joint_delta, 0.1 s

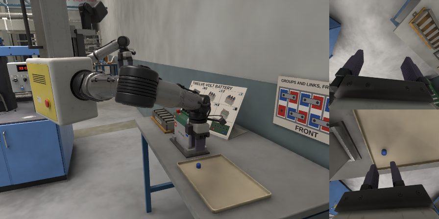R joints 64 110 -83 119 89 -71 39, 262 -578 104, 0 0 -100, -49 -87 0, 31. L joints 99 39 -71 88 97 -115 52, 548 232 368, 0 0 -100, 0 -100 0, 94. Torso joints 282. Base. Camera -394 -1016 477, 70 66 -27, 68 -74 -3

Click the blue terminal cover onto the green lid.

R484477453486467557513500 L503498501497502497499500 T496 B500500500
